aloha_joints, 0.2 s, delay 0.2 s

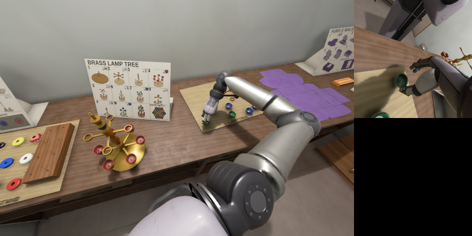R joints 121 92 56 97 -56 -99 -107, 334 -358 67, 0 0 -100, -41 91 0, 50, tips 13 8 104, 20 70 106, 5 71 106, -8 34 55. Torso joints 693. Base. Head -31 54. Camera 113 -40 556, 51 -30 -81, -51 -86 0
[2.108, 1.597, 0.976, 1.688, -0.977, -1.721, -1.873, 0.62, 0.013, 0.008, 0.104, 0.020, 0.070, 0.106, 0.005, 0.071, 0.106, -0.008, 0.034, 0.055, 0.693, 0.000, 0.000, 0.000, -0.538, 0.941]

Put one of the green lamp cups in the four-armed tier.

[2.078, 1.583, 0.942, 1.672, -0.981, -1.670, -1.914, 0.49, 0.013, 0.014, 0.104, 0.020, 0.066, 0.106, 0.005, 0.066, 0.106, -0.008, 0.034, 0.054, 0.693, 0.000, 0.000, 0.000, -0.537, 0.941]
